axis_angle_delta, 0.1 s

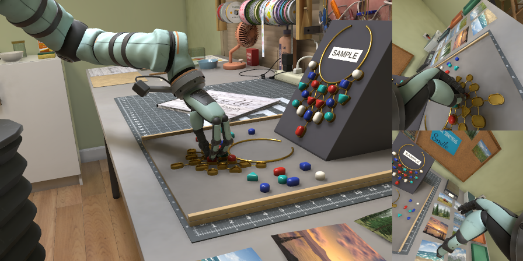R 463 56 325, 0 0 -100, 100 0 0, 81, tips 13 -10 103, 18 89 104, 3 90 105. L 429 269 32, 1 1 -100, -82 57 0, 0, tips 13 -32 104, 17 -44 105, 3 -45 105. Camera 485 -395 286, -11 95 -30, 99 10 -7

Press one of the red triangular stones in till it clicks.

right position: 0.0 0.0 0.0; rotation: -0.04 1.00 -0.09 0.1
left position: 0.0 0.0 -1.0; rotation: 0.27 0.96 -0.07 0.2; gripper: 0.0; thumb: 0.1 -0.5 -0.2; index: -0.1 0.5 -0.2; middle: 0.0 0.2 -0.1
